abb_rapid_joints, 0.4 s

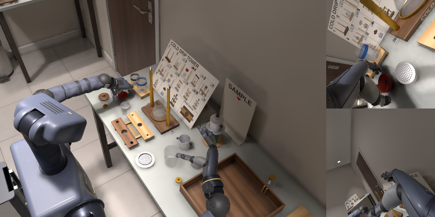R joints 28 31 -5 116 108 -51 28, 469 -97 417, -24 97 -5, 87 24 43, 96, tips 15 -12 123, 21 106 124, 4 106 125, -13 107 122, -28 104 102. L joints 7 67 -13 81 49 -43 -3, 518 612 28, 2 35 -94, -100 4 0, 73, tips 15 -3 124, 23 -91 125, 6 -91 125, -10 -40 66, -22 -39 59. Torso joints 677. Base. Camera 70 -591 1251, 35 59 -73, 86 -51 0
T_ROB_R: MoveAbsJ [27.9,30.9,-4.9,116.4,108.3,-50.5,28.1], vmax, fine, tool0;
T_ROB_R: g_MoveTo 96.0;
T_ROB_R: Set_thumb [14.9,-12.0,123.1];
T_ROB_R: Set_index [21.1,105.7,124.2];
T_ROB_R: Set_middle [3.9,106.3,125.3];
T_ROB_R: Set_ring [-12.5,106.7,121.6];
T_ROB_R: Set_little [-28.1,104.4,102.2];
T_ROB_L: MoveAbsJ [7.3,66.9,-13.1,81.2,49.2,-43.4,-3.4], vmax, fine, tool0;
T_ROB_L: g_MoveTo 73.1;
T_ROB_L: Set_thumb [15.0,-2.6,124.5];
T_ROB_L: Set_index [23.2,-90.6,125.4];
T_ROB_L: Set_middle [6.0,-90.6,125.4];
T_ROB_L: Set_ring [-9.7,-39.7,65.5];
T_ROB_L: Set_little [-21.6,-39.3,59.1];
Set_torso [677.5];
Set_base [0.0,0.0,0.0];

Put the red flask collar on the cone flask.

T_ROB_L: MoveAbsJ [7.4,66.1,-13.5,80.3,48.7,-42.7,-3.7], vmax, fine, tool0;
T_ROB_L: Set_thumb [14.4,-2.1,124.4];
T_ROB_L: Set_index [23.2,-90.8,125.4];
T_ROB_L: Set_middle [6.1,-91.1,125.4];
T_ROB_L: Set_ring [-9.7,-39.6,65.4];
T_ROB_L: Set_little [-21.4,-39.3,59.2];
